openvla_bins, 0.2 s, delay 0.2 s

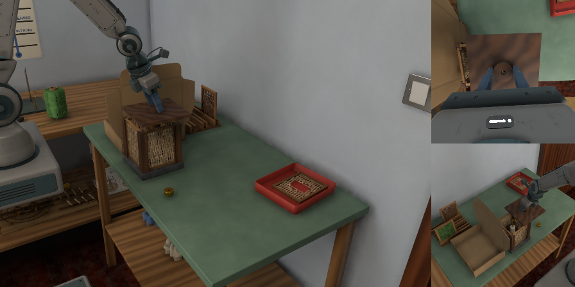R -190 -121 1218, 25 75 61, 58 39 -71, 43. Base. Camera 720, 3 -89 -46

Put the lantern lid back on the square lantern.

123 126 149 129 126 125 76 128 128 128
